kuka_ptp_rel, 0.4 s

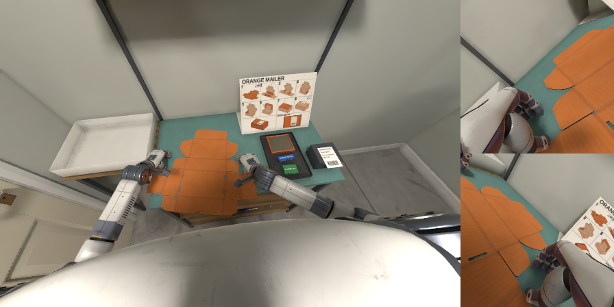R joints 6 35 -48 107 -12 -47 55, 470 -130 872, 24 5 -97, 95 20 24, 39, tips 15 20 124, 21 74 126, 4 74 126, -12 75 122, -27 77 109. L joints 3 28 -16 92 23 -37 6, 556 258 872, 24 -5 -97, -95 20 -24, 40, tips 15 -19 125, 21 -74 126, 4 -74 126, -12 -75 122, -27 -77 109. Torso joints 869. Base. Head -9 57. Camera 118 -11 1567, 53 -8 -84, -15 -99 0

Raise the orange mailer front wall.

R: PTP_REL {A1 -0.31, A2 0.04, A3 0.05, A4 0.30, A5 -0.25, A6 -0.11, A7 0.08}
R: GRIP(44.4)
R: SET_thumb({thumb_x 0.3, thumb_y -0.9, thumb_z 0.0})
L: PTP_REL {A1 -8.72, A2 2.97, A3 3.09, A4 7.11, A5 -0.33, A6 1.42, A7 1.48}
L: GRIP(44.0)
